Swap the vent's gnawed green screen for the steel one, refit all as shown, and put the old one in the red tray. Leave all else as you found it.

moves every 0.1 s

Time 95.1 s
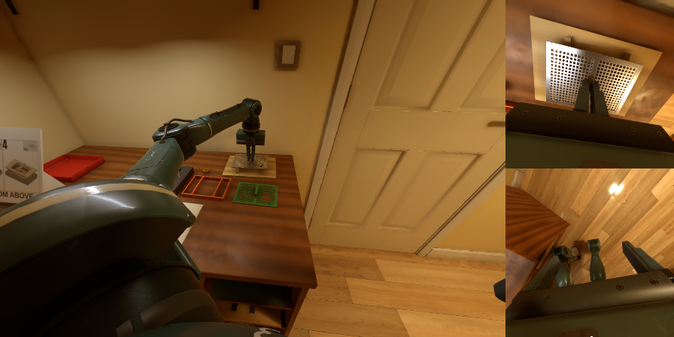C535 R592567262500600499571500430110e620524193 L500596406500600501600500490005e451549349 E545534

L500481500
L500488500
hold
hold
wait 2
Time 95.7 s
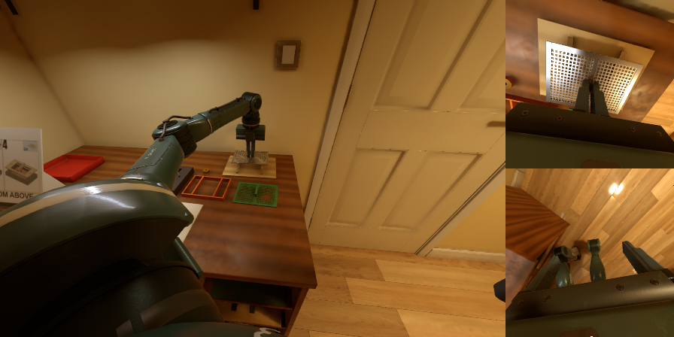C535 R592567262500600499571500430110e620524193 L500592406500600501600500490005e452547349 E545534

hold
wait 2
L496490499
L489482497500500499500
L472485492
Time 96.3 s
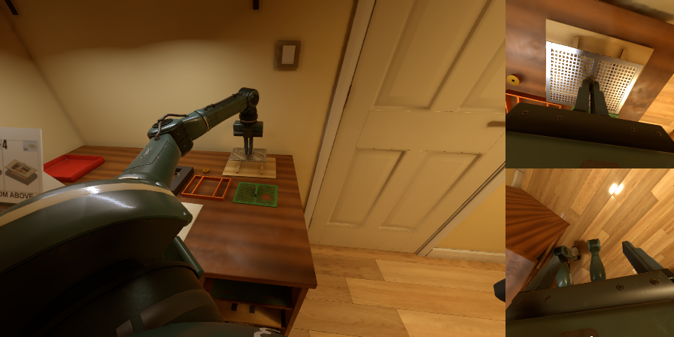C535 R592567263500600499571500430110e620524193 L496587405501600501600500490005e450546348 E545534

L455495487500501500500
L447499486
L446499485499501500500
L447499485499501500500
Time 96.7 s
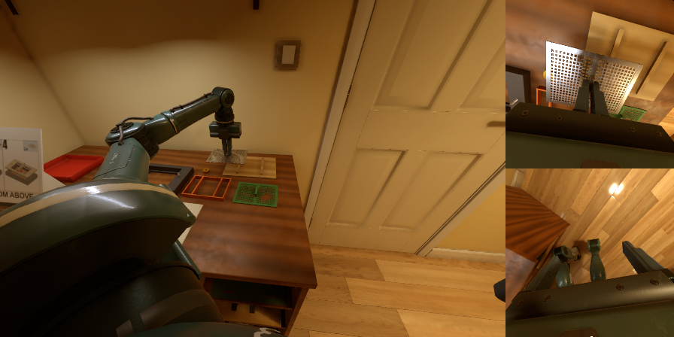C535 R592567262500600499571500430110e620524193 L474587399501600501599500489005e430546342 E545534

L447500485
L447500485500501500500
L447499486
L448499486499501500500
